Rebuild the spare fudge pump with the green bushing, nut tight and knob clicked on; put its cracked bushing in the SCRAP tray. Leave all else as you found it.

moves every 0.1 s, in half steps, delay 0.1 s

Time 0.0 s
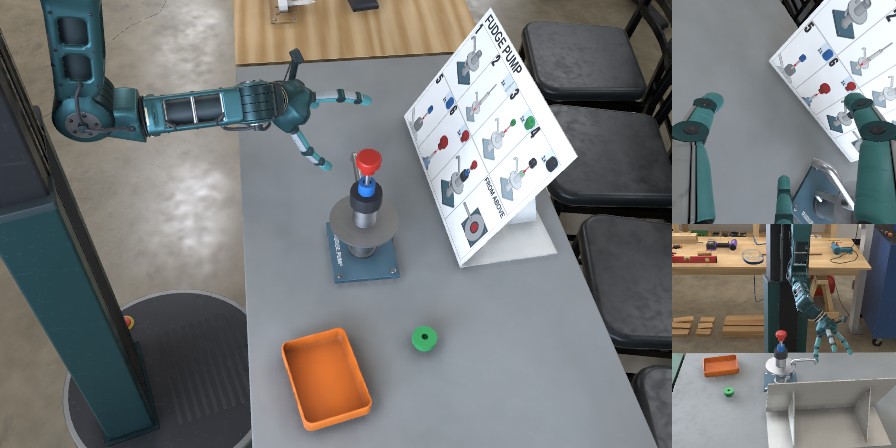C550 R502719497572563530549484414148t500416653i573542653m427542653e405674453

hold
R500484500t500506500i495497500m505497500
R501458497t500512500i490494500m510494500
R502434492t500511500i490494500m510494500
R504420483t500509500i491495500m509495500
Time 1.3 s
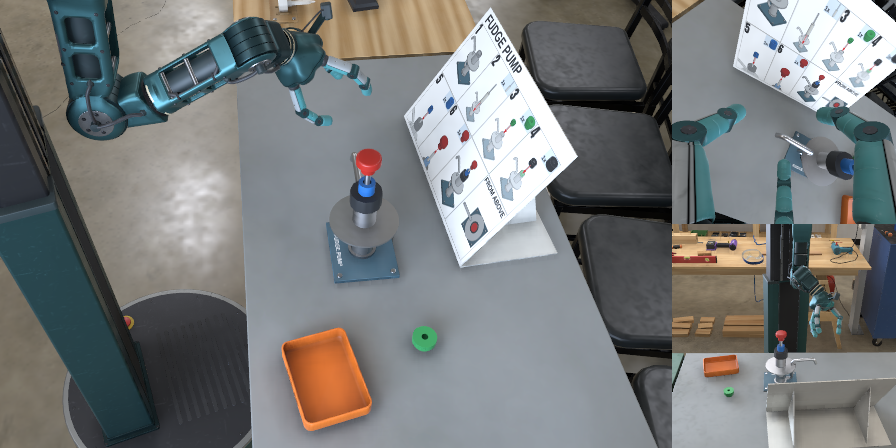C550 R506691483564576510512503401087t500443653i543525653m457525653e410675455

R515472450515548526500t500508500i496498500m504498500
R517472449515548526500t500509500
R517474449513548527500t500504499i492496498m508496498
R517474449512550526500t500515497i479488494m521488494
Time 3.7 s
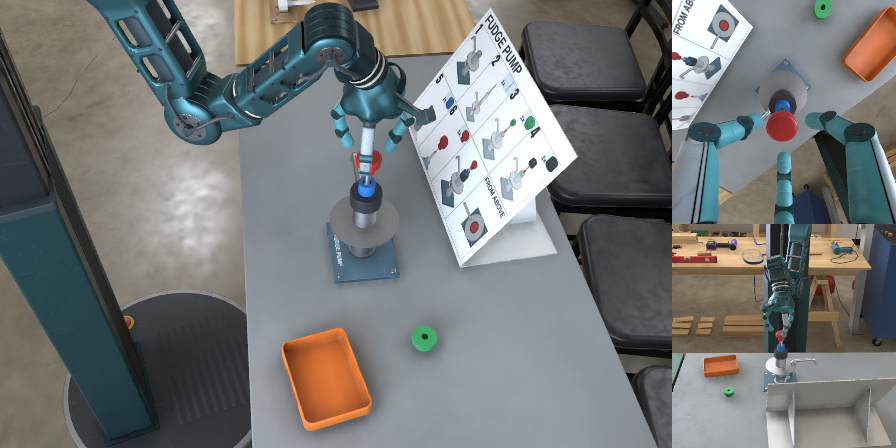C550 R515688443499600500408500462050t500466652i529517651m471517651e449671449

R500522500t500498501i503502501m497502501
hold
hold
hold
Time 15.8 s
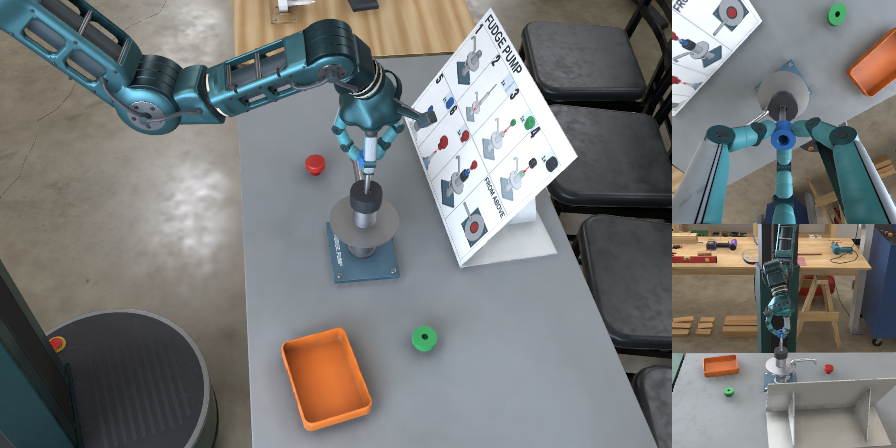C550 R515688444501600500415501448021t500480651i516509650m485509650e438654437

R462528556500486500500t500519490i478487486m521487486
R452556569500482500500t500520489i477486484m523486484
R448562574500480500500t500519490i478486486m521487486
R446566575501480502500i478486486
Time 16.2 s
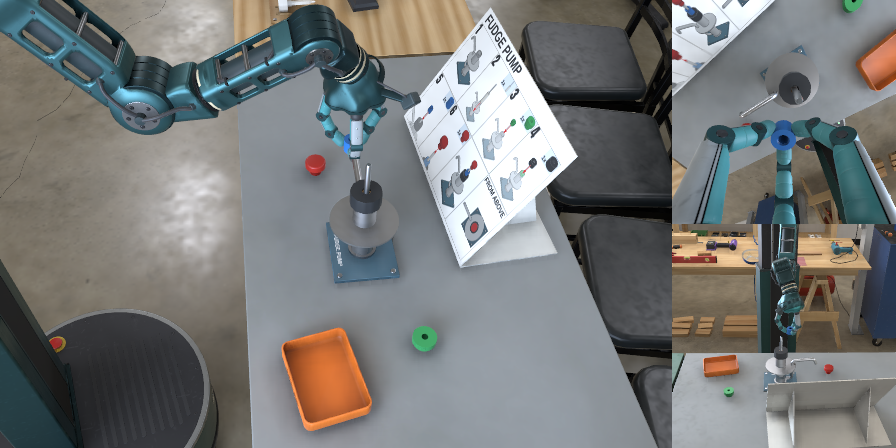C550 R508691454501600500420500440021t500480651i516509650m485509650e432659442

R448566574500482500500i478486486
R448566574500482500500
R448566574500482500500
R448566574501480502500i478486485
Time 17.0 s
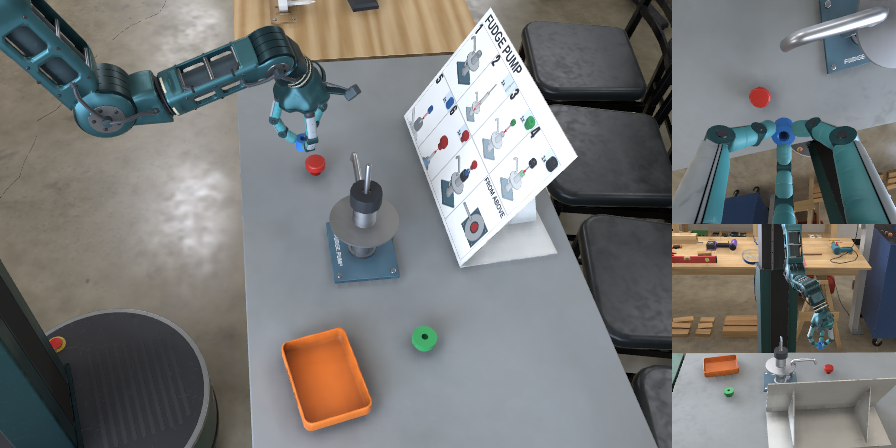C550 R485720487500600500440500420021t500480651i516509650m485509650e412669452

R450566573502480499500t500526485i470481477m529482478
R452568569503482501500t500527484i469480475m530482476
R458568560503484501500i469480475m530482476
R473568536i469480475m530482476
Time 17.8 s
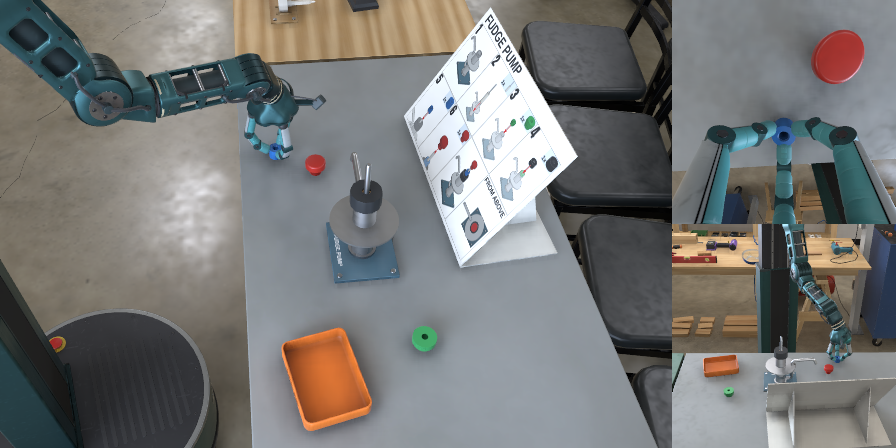C550 R473746506500600500454500411020t500481650i516509650m485509650e411668458

Ri469480475m531482476
Ri469480476m530482477
Ri469480476m530482477
R504502502500500500500i469480476m530482477
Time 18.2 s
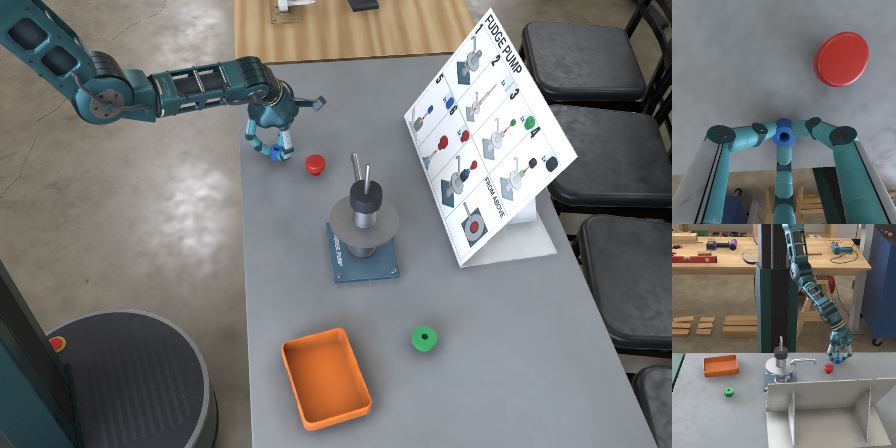C550 R473746506501600501454501411020t500481650i516509650m485509650e411669458

Ri468482475m531482475
hold
R500504500
hold
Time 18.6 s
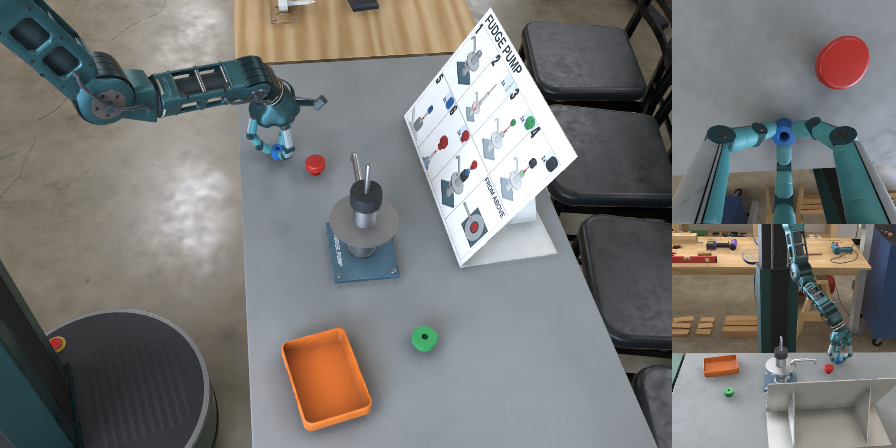C550 R473746506501600501454501411020t500481650i516509650m485509650e411669458

R500500500
hold
hold
hold
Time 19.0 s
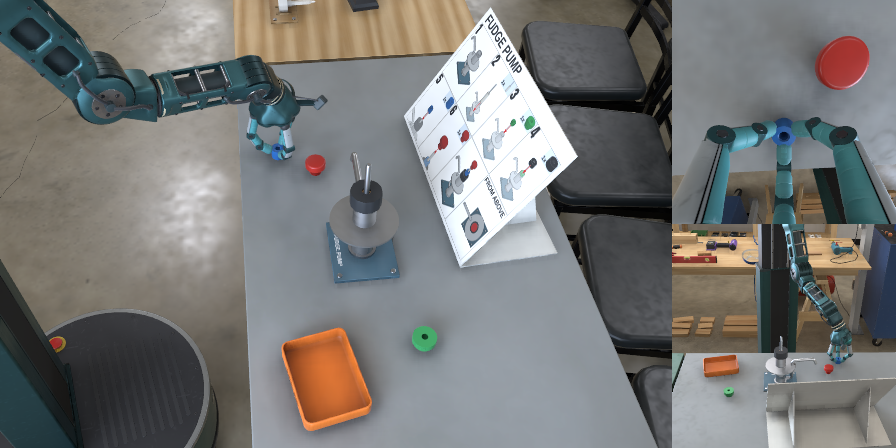C550 R473746506501600501454501411020t500481650i516509650m485509650e411669458

hold
R495510496t500515492i481489488m519489488
R494516494498498501500t500502499i498499499m502499499
R493518493t500499500i501500500m499500500
Rt500499500m499501500
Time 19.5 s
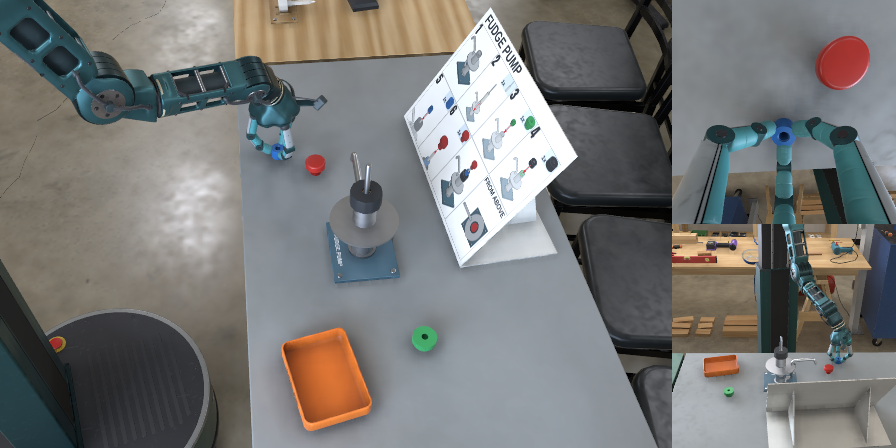C550 R473746506502600501454501411021t500480650i517510650m484509650e411668458

Rt500499500i501501500m499501500
R500498500500502500500t500498500i501501500m498501500
R499474498t500490501i508505501m491505501
R501450497t500483502i514508502m485509502
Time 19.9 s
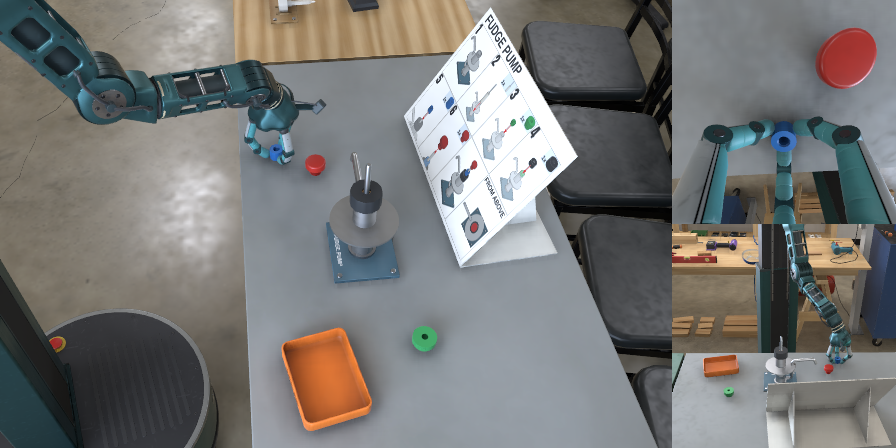C550 R473748505501600500454500411026t500478651i519511650m482510650e410669457

R510430486500506500500t500483502i516509502m484509502
R521424470501512502500t500489501
R537426450501520502500
R549432435498526501500m497502500
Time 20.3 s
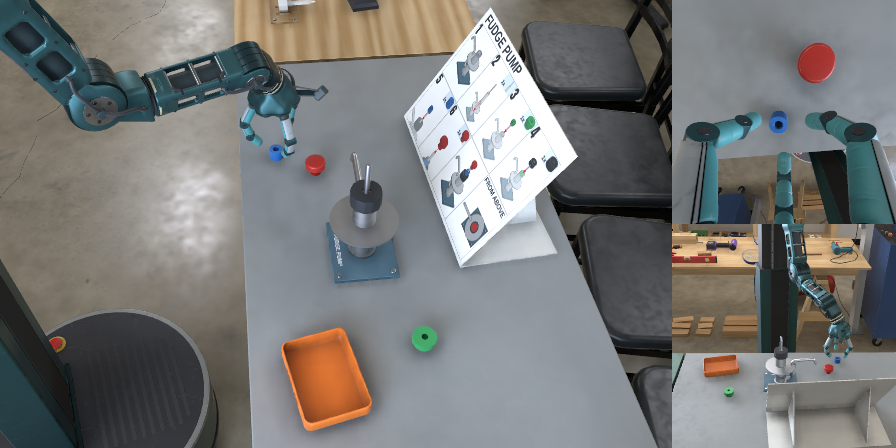C550 R475733501501600501449501414064t500459653i535520652m466520652e408670454

R554436425498528501500
R554436425498528501500
R552436426498528501500
R553436428500528500500
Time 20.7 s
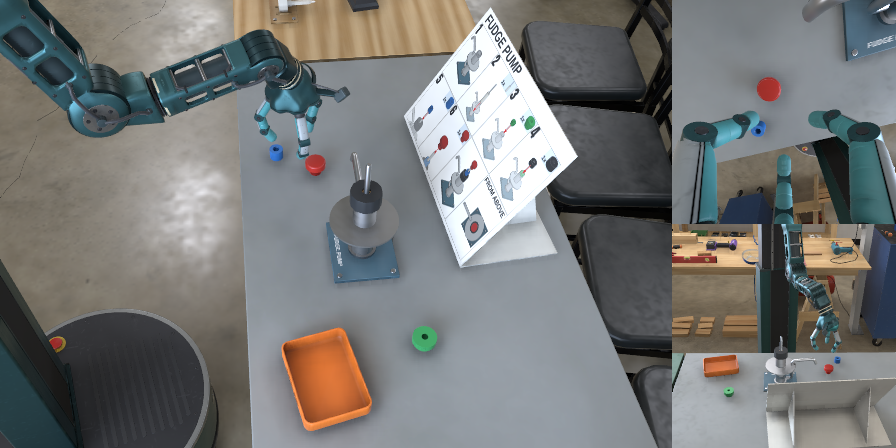C550 R485721488500600500435501424067t500458653i536521652m464521652e411669451

R552436426500528500500
R552436426498528501500
R553436428497528499500
R553436428497528499500
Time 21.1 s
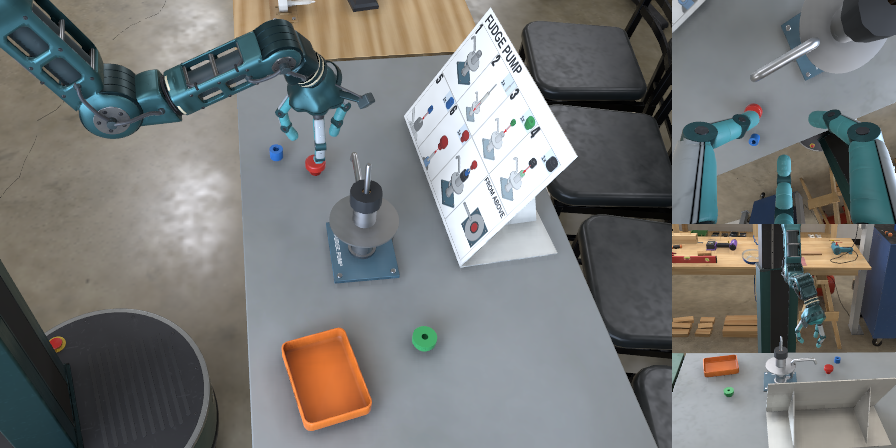C550 R497706470500600501419500441067t500458653i536521652m463521652e421666447

R552436426500528500500
R552436426500528500500
R550438427500528500500
R550442430498528501500
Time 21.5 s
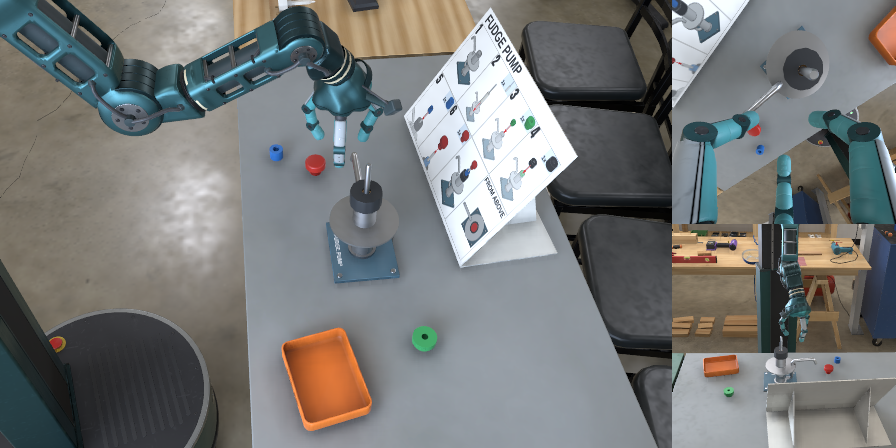C550 R508692455500600501409501459067t500458653i536521652m463521652e432659442

R540468443498522501500
R531500459498516501500
R516544477498508504500
R507574493497502509500
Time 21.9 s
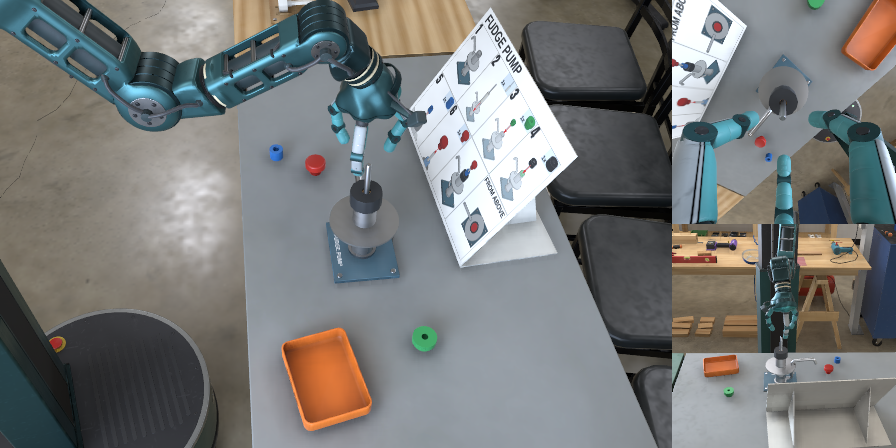C550 R515687444499600500404499472067t500458653i536521652m463521652e437655440

R504590502493500519500
R505586504492500524500
R504574502492500522500
R503560501495500518500
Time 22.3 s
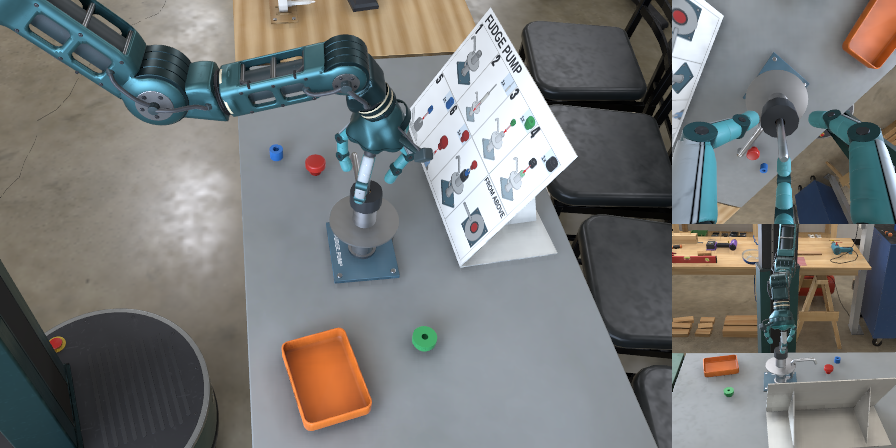C550 R516704443487599497405486473067t500458653i536521652m463521652e441652440

R500534500497500509500
hold
hold
hold
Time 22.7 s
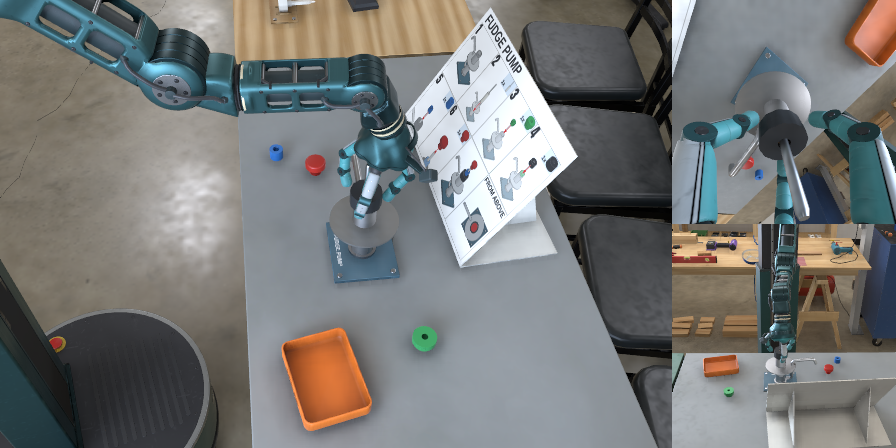C550 R516712443478597494406477474067t500458653i536521652m463521652e446646441

Rt500503500i498499500m502499500
R502502499500498500500t500509500i493496500m507496500
Rt500512500i490494500m510494500
R500500500t500500499i491495500m510494500
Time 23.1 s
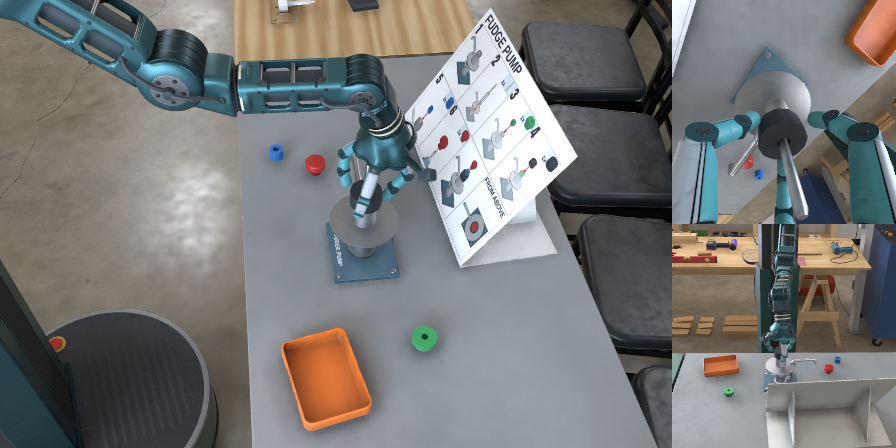C550 R516712443479598494406478473058t500462653i532519652m467519652e446646441

Rt500507497i493496497m507496497
Rt500520492i479488489m521488490
R498500501500492500500t500533486i466480479m533481480
R498498501500480500500t500534485i465479478m535480479
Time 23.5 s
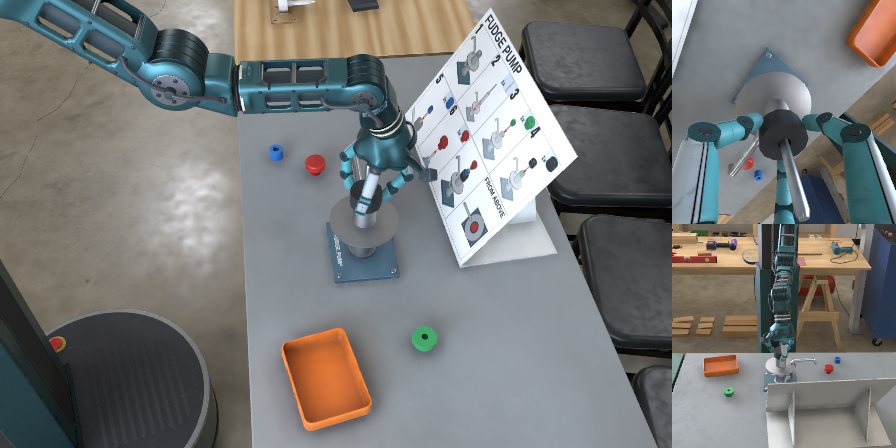C550 R516712443479598494406478473050t500464652i528516652m472516651e446647441

R498498501500464500500i465479478m534480479
R497498502500448500500
R497496502499422503500t500532486i465479478
R496496500499400503500i465479478
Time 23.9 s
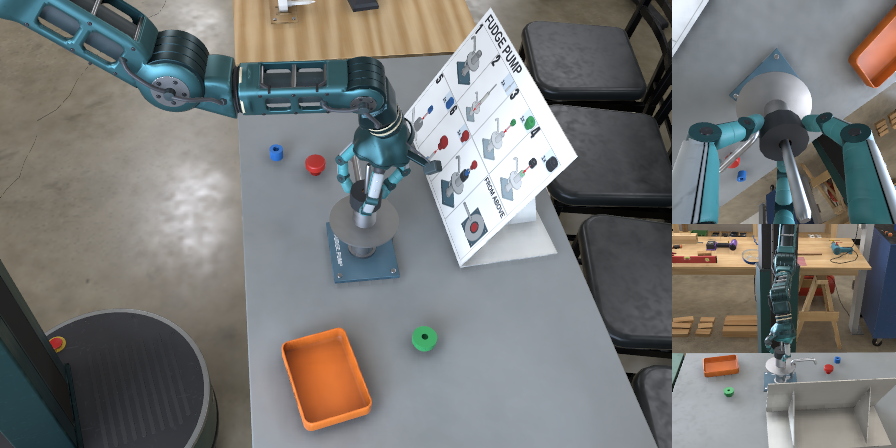C550 R516712443482598488419479446049t500465651i528516651m473516651e446646440

R494496502498388501500
R494496502500386500500
R494496502499388503500
R494496502499388503500i465478477
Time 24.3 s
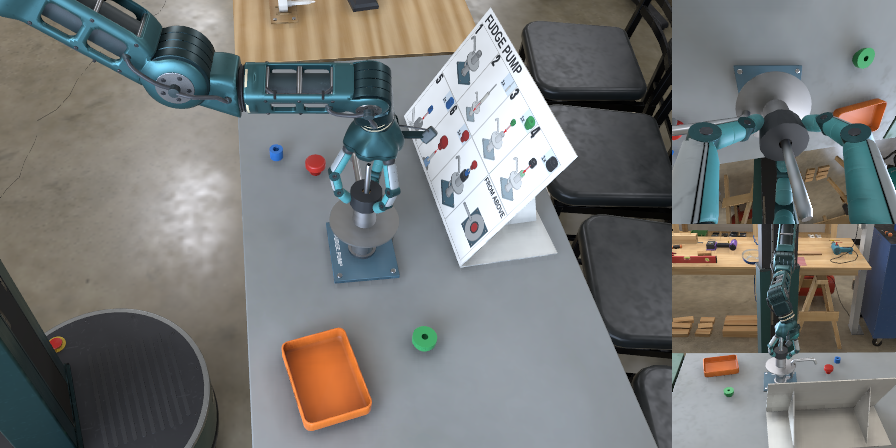C550 R516712443497598478481478404049t500465651i528516651m473516651e449642440

R491496501498386501500i465478478
R491496501498386501500i465478477
R491496501498388501500i465478477
R492496498498388501500i465478477m533480479
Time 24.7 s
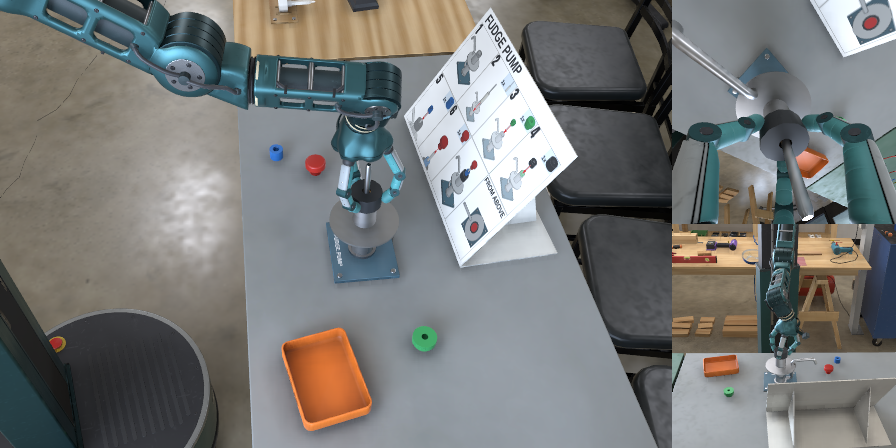C550 R516712443512597481549478416049t500465651i528516651m472516651e453638440

R492496498497388499500i465478477m533480479
R492496498496386500500i465478477m533480479
R492496495496386500500i465478477m534480479
R492496495497386499500i465478477m534479479
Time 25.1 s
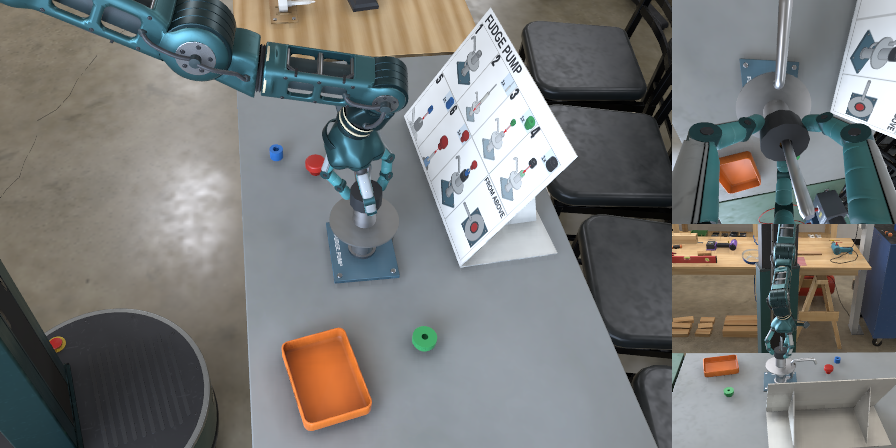C550 R516712443523597496595477477049t500466651i528516651m472516651e456632441

R494496494497386499500t500530487i465477477m534479479
R495496496497388499500i465478477m534479479
R495496496497386499500i465478477m535479479
R497496495499386498500i465478477m535479478
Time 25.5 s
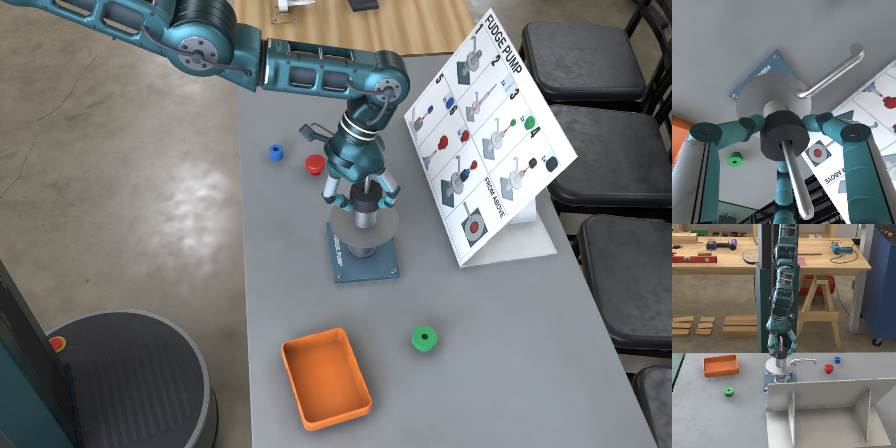C550 R516712443519597513582477553049t500466651i528516651m472516651e456633443

R497496495499386498500i465478477m535479478
R498496497499386498500i465478477m535479478
R498496497499386498500i465478477m535479478
R498496497499386498500i466478477m535479478
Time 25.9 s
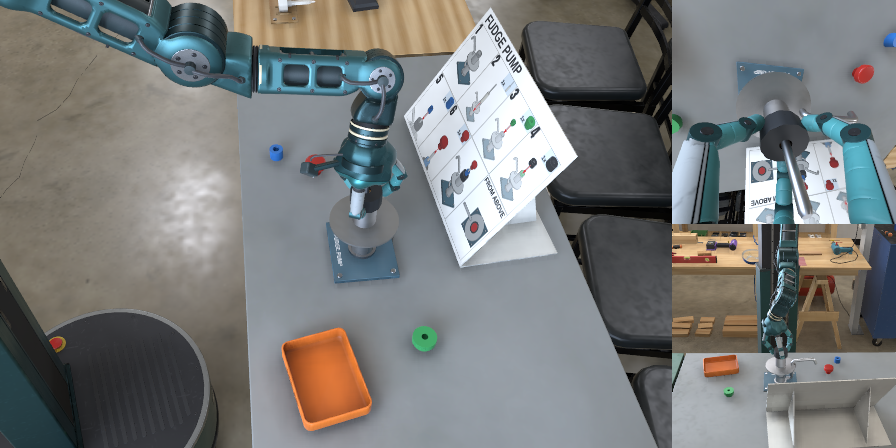C550 R516712443501597523508477597049t500466651i528516651m472516651e451640444

R499496498501386497500i466478477m535479478
R497496499501386497500i466478477m535479478
R497496499501386497500i466478477m535479478
R497496499500390500500i466478477m535479478
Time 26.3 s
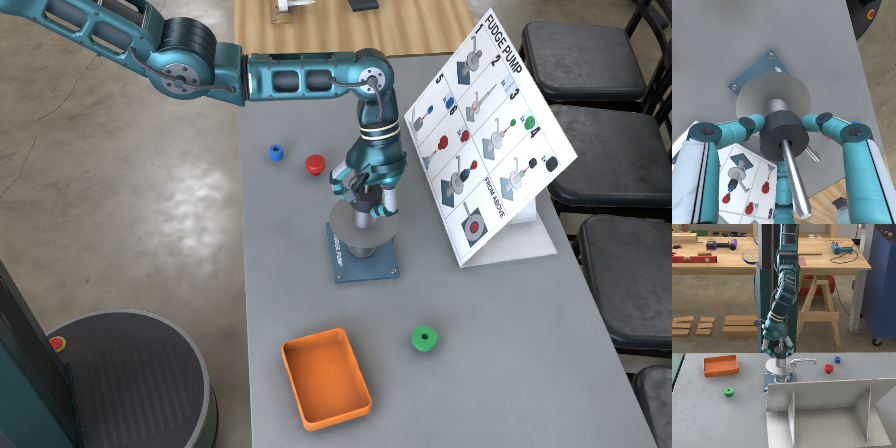C550 R516712443486597518442477579049t500466651i528516651m472516651e448644443

R497496499500406500500i466478477m534479478
R497496499502426499500i466478477m534479478
R497496499502456499500i466478477m534479478
Ri466478477m534479478
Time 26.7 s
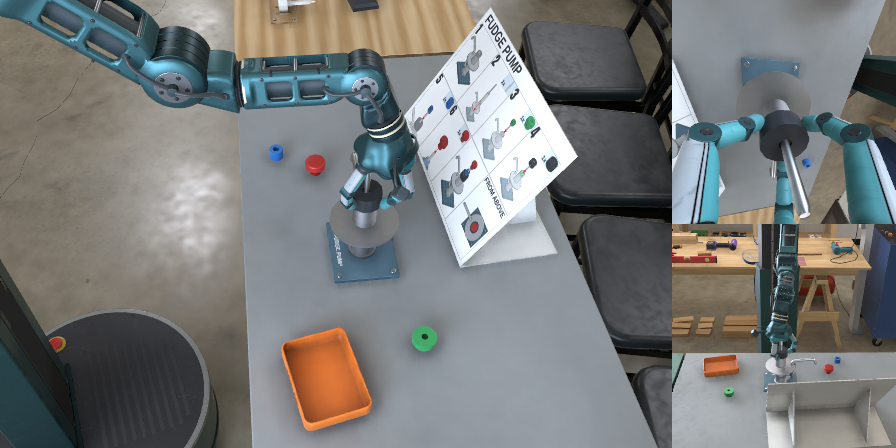C550 R516712443478598504405478521049t500465651i528516651m472516651e445647442

Ri466477477m534479478
Ri466477477m534479478
R497498499500500500500i466477477m534479478
Ri466477477m534479478
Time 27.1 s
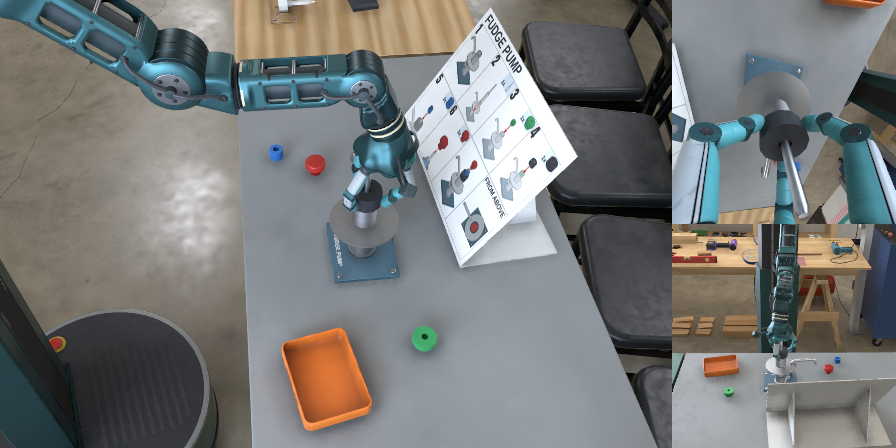C550 R516712443479598504404478518049t500465651i528516651m472516651e445647442

Ri466477477m534479478
Ri466477477m534479478
Rt500527490i470480482m530481483
Rt500512497i486491495m513492495
R497496499501502502500t500499500i500500501m500500501
Ri501500500m499500500
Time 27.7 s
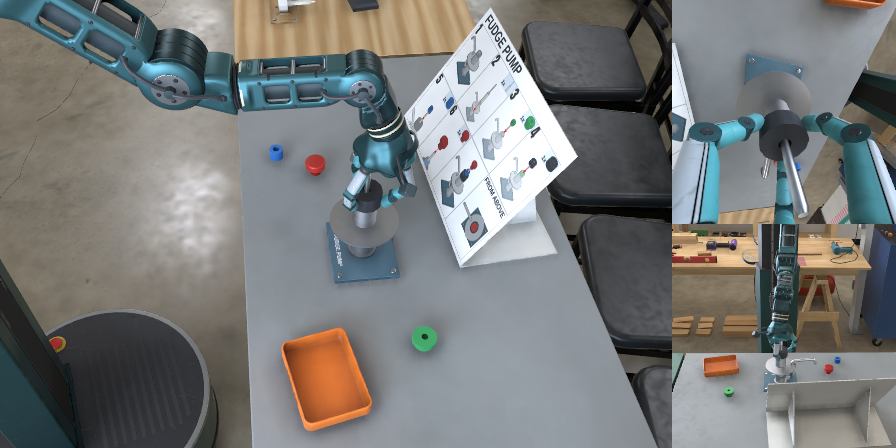C550 R516711443479598504404478518052t500464652i528516652m471517652e445647442

R499498498t500499500i501501500m499501500
R499500498500514500500t500499499i502501499m499501499
R501500497500534500500t500498499i503502499m497502499
R499500498500566500500t500498500
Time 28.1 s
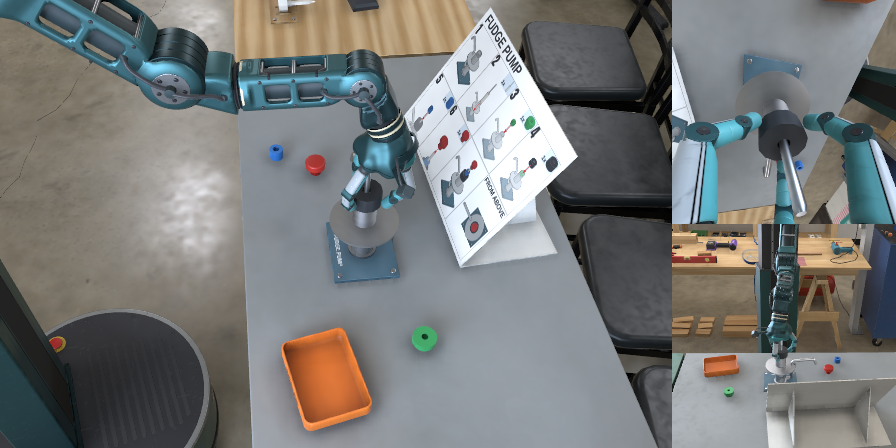C550 R516711443479597506406478524056t500461652i530517652m469518652e445647442

R499498498500594500500t500498500i502501500m498501500
R499500498500612500500t500500501i503502501m498501501
R499500498500616500500m498501501
R499498498500616500500t500500501i503502501m498501501
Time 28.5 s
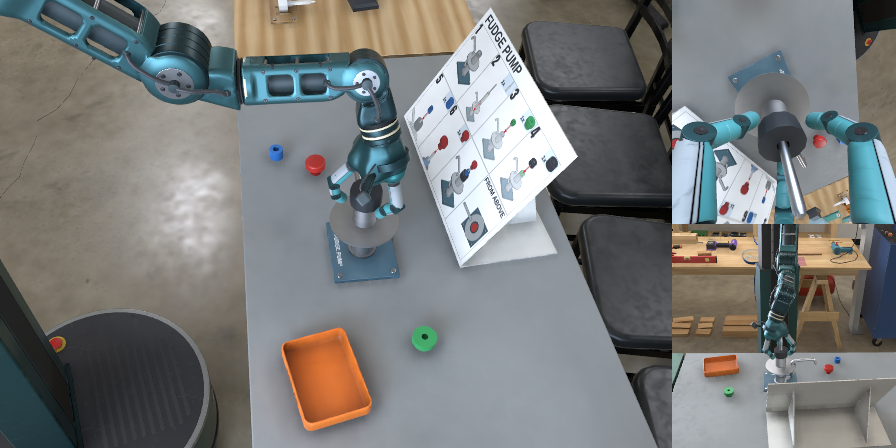C550 R515711443487597519442477578062t500459652i533519652m466519652e447645443

R497498499498616501500
R497500499498618501500t500499500m499501500
R498500501500616500500
R497498502500616500500
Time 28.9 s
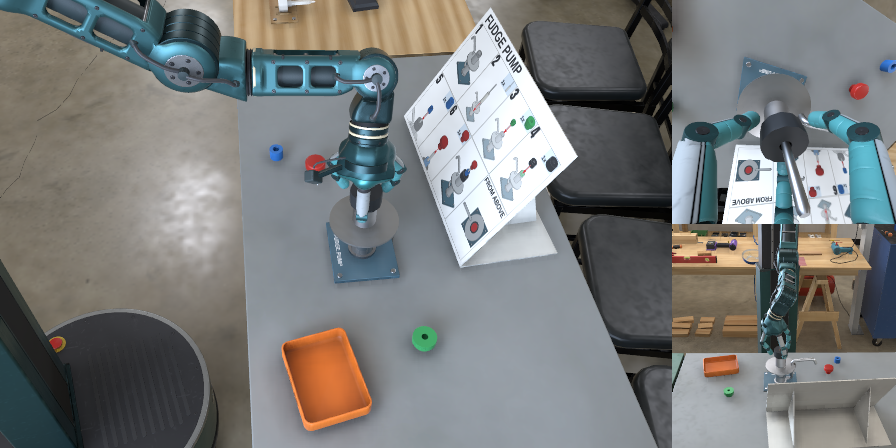C550 R515711443508597522530477593065t500459653i535520652m465520652e451639444

R497498502501616502500
R498498501501616502500
R498500501500616500500
R499500503500618500500
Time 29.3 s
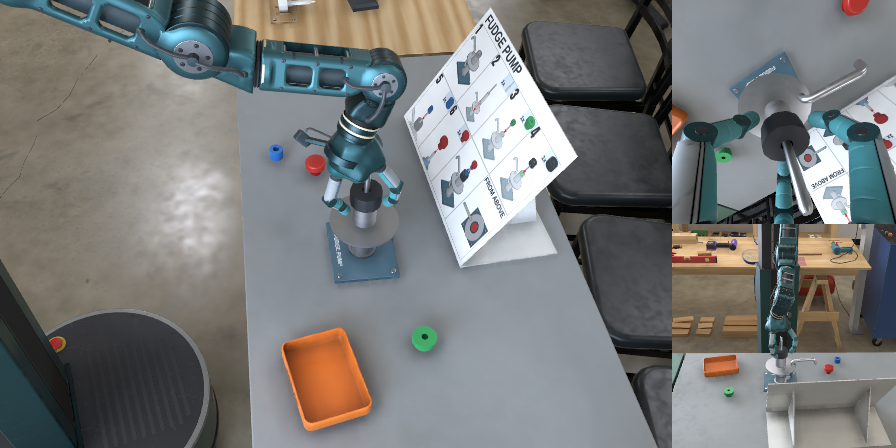C550 R515711443520597511584477549065t500459652i536521652m465520652e455634443

R499500503500616500500
R499498503501616502500
R501498502503616501500
R503498501502618499500
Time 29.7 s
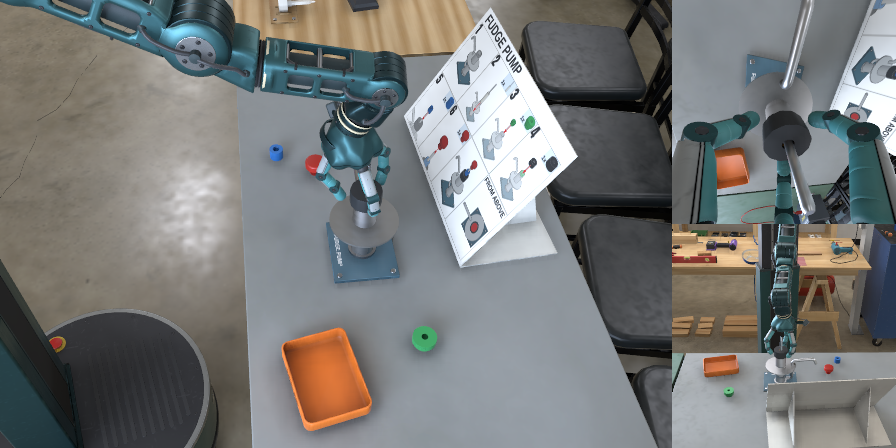C550 R515711444522597493593477470065t500459652i536521653m465520652e456632442

R500500500500618500500
R501502502500616500500
R503502501500616500500
R504500500502616499500
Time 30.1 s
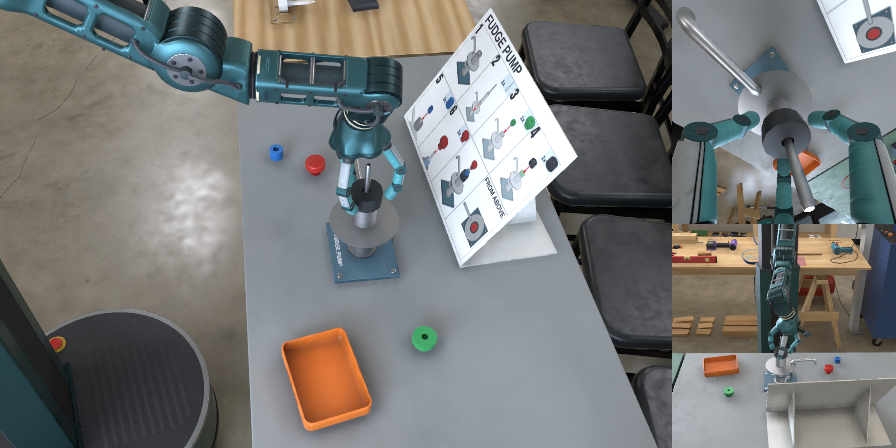C550 R516711444507597478530477407065t500459652i536521653m465520652e452638440

R502500499502616499500
R502500499500616500500
R502500499500616500500
R502500499499616498500
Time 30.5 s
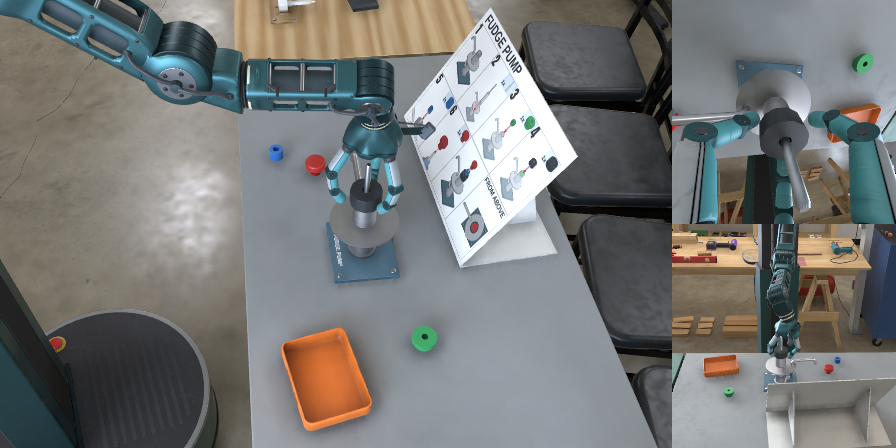C550 R516711443490597479460477411065t500459652i536521653m465520652e449643440

R502500499499616498500
R502500499502602499500
R502500499502580499500
R500500500500548500500
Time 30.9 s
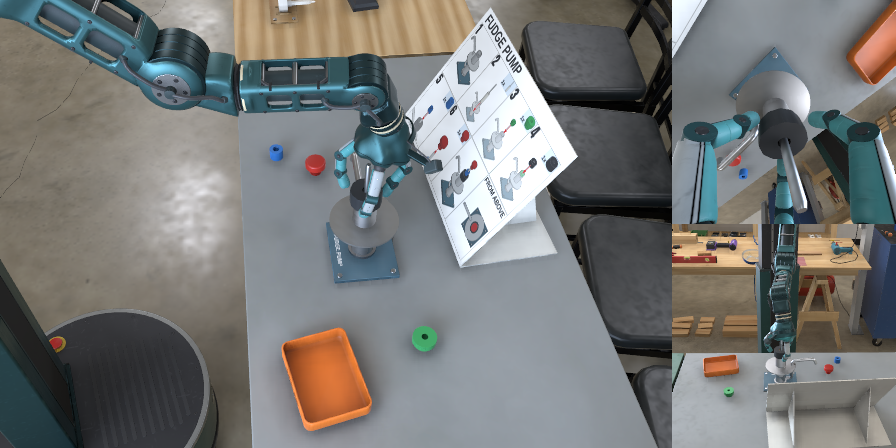C550 R516711443479597494407478469065t500459652i536521653m465520652e446646441

hold
hold
hold
R499502498t500502500i498499500m501499500
R499502498t500505500i496497500m506497500
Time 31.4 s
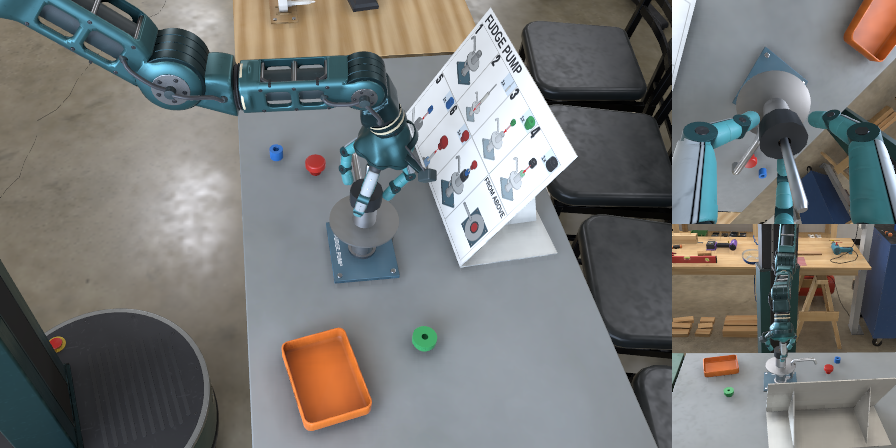C550 R516711443478597495405478477065t500459652i536521653m465520652e446646441

Rm505497500
R500500500500498500500t500505500i496497500
R498500501500484500500t500499500i496497500m504498500
R498500501500462500500t500501500i499499500m501499500
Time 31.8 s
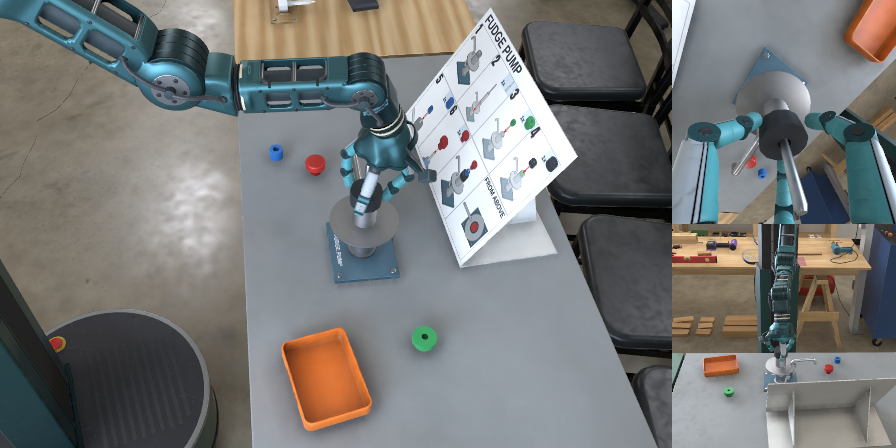C550 R516711443478597495406478476056t500463653i531518652m469518652e446646441

R497500502500428500500t500514496i485492495m515491495
R497498502500400500500t500528490i471483485m528484486
R495500503500388500500t500536483i463478475m537478476
R495498503500384500500t500535484i464479476m536479477
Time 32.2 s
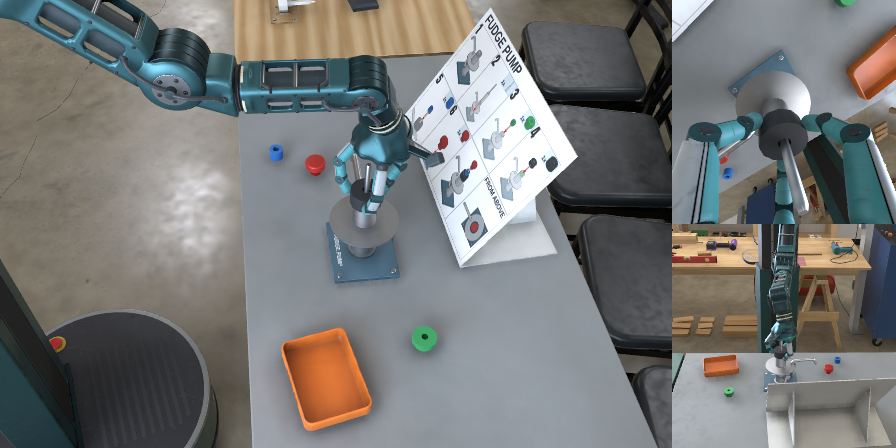C550 R516711443483597485426478437050t500463652i528516652m472516652e446646440

R494498502501382502500t500533485i465480478m535480478
R492498503499382503500t500532486
R491498501498384501500m534480479
R491498501498382501500
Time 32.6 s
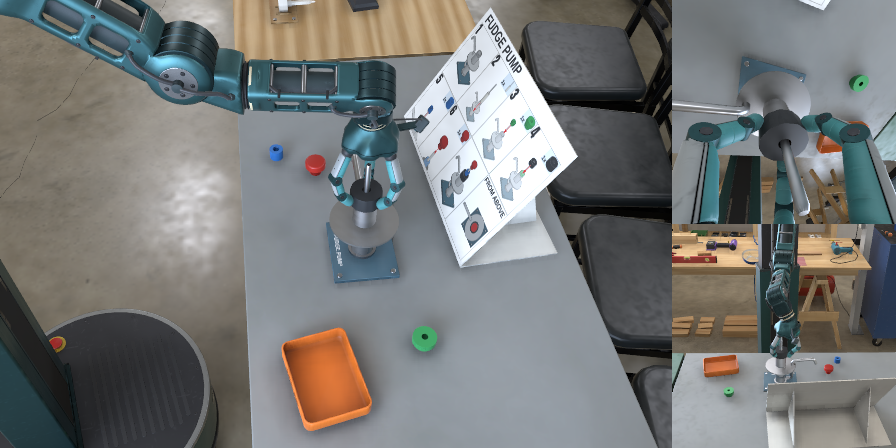C550 R516711443503597478508478403049t500464652i527516651m473516651e451640440

R490496499498382501500
R490496499497384502500
R492498498497384502500
R491496497497382502500
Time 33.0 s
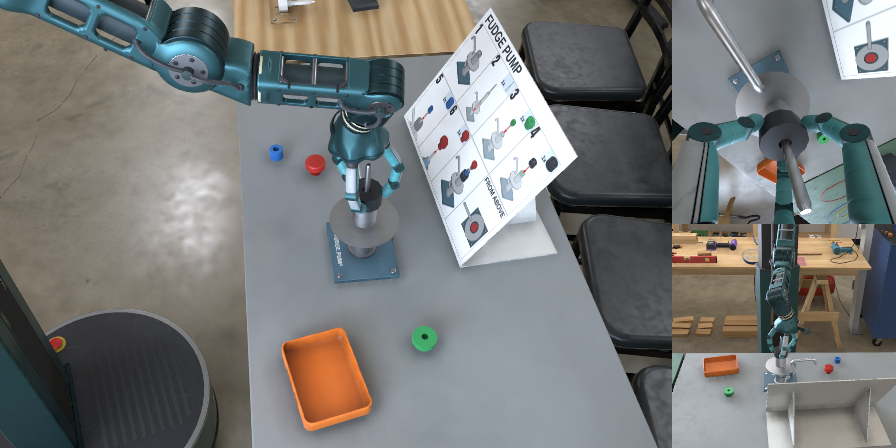C550 R516711443519597487577477441049t500464652i527516651m472516651e455634440

R491496497498382501500
R492496495497384499500t500532486i466479478m535479478
R492496495497384499500i466479478m535479478
R494496494497382499500i466479478m535479478
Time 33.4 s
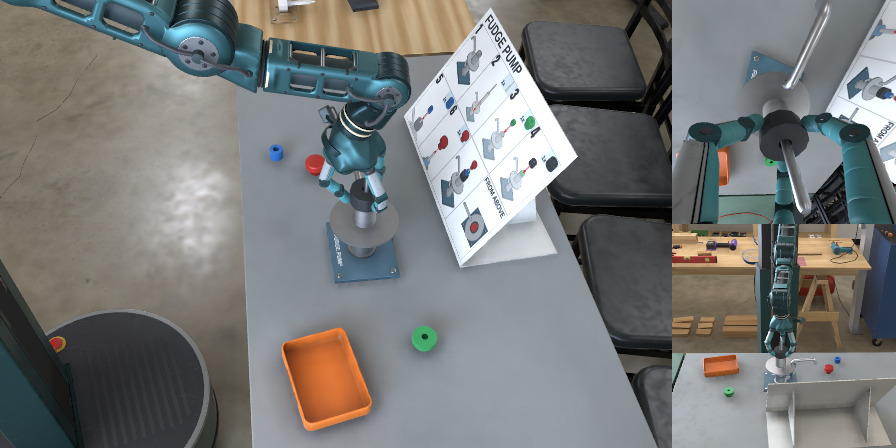C550 R516711444523597503597477508049t500465652i527516651m472516651e456632442

R494496494497382499500i466479478m535479478
R496496493497384499500i466479478m535479478
R497496495497384499500i466479478m535479478
R497496495499382498500i466479478m535479478
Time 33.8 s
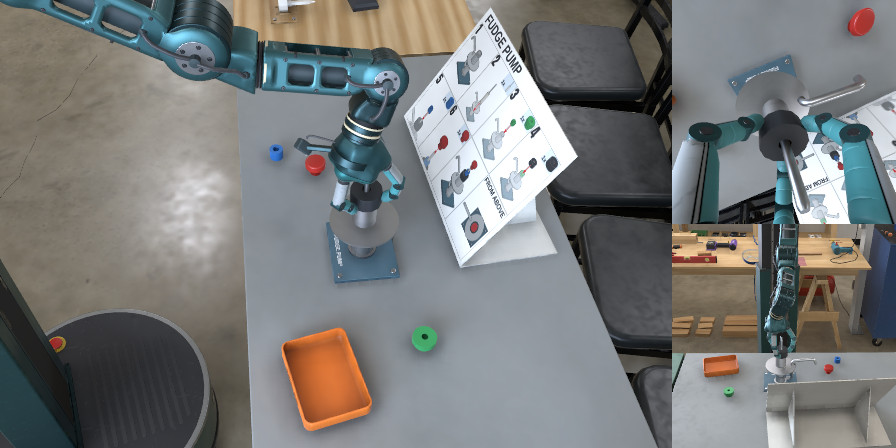C550 R516711444511597520551477583049t500465652i527516651m472516651e453636444

R498496494501382497500i466479478m535479478
R500496496501382497500i467479478m535479478
R500496496498382497500i467479478m535478478
R501496497501382497500i467478478m535478478
